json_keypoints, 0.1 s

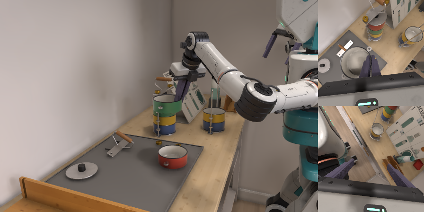R 198 -265 1198, 34 20 -92, 78 -61 15, 128. L 526 256 1090, 36 -29 -89, -62 -78 0, 6. Base. Camera 179 1194 1376, 40 -87 -30, -91 -41 -2
{"right": {"points": [157.5, -289.1, 1308.6, 140.3, -219.6, 1187.1, 255.5, -309.9, 1209.3]}, "left": {"points": [482.8, 290.4, 1196.7, 517.6, 245.6, 1090.1, 534.0, 266.2, 1090.1]}, "base": [0.0, 0.0, 0.000]}

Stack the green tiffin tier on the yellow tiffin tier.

{"right": {"points": [157.3, -289.1, 1308.6, 140.1, -219.6, 1187.2, 255.3, -309.8, 1209.4]}, "left": {"points": [461.9, 245.4, 1209.7, 498.2, 202.5, 1103.1, 511.2, 218.8, 1103.0]}}
